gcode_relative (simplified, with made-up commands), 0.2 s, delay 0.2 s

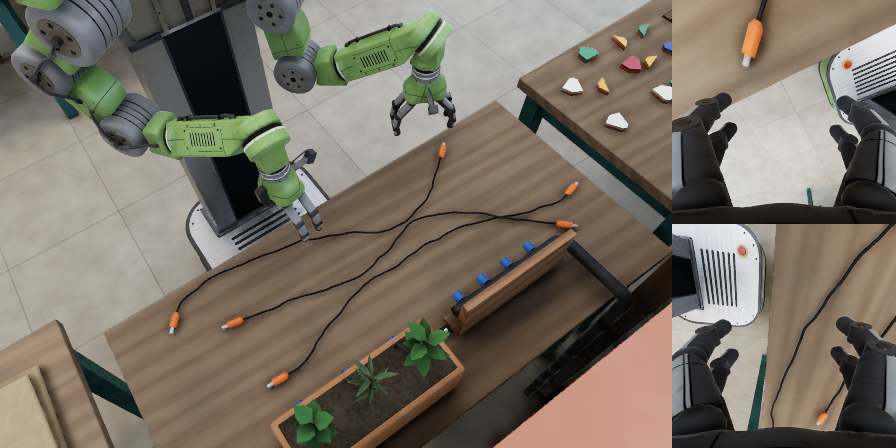R 316 -25 766, 4 6 -100, 99 14 5, 109, tips 18 -63 147, 18 63 147, -18 63 147, -18 -63 147. L 267 369 742, 2 4 -100, -47 -88 -4, 110, tips 18 63 147, 18 -63 147, -18 -63 147, -18 63 147. Base. Camera 883 -239 1703, -45 25 -86, 56 82 -5

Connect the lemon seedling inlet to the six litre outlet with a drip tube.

T1 G91 G1 X7.6 Y-51.0 Z1.2 A-4.5 B-0.9 C5.7 S85.2
T1 M100 (thumb) 0.0 3.5 -0.4
T1 M100 (index) 0.0 -6.6 -0.4
T1 M100 (middle) 0.0 -6.6 -0.4
T1 M100 (ring) 0.0 6.6 -0.4
T2 G91 G1 X12.7 Y-0.3 Z1.3 A1.9 B3.5 C-2.9 S85.9
T2 M100 (thumb) 0.0 -3.4 0.1
T2 M100 (index) 0.0 5.8 0.0
T2 M100 (middle) 0.0 5.8 0.0
T2 M100 (ring) 0.0 -5.8 0.0
